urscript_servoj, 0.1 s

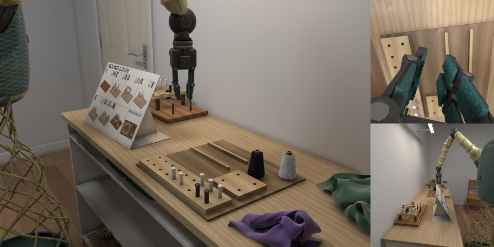R joints 147 23 -23 118 -12 -23 -86, 560 -521 236, 0 1 -100, 91 -42 0, 26. Torso joints 768. Base. Camera -97 -1460 521, 55 77 -33, 81 -58 -1
servoj([2.5692, 0.4036, -0.4075, 2.0662, -0.2110, -0.4013, -1.5025])
rq_move(195)
set_torso([0.768])
set_base([0.000, 0.000, 0.0000])

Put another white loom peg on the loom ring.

servoj([2.5849, 0.4426, -0.4961, 2.0645, -0.1854, -0.3900, -1.4845])
set_base([0.000, 0.000, -0.0001])
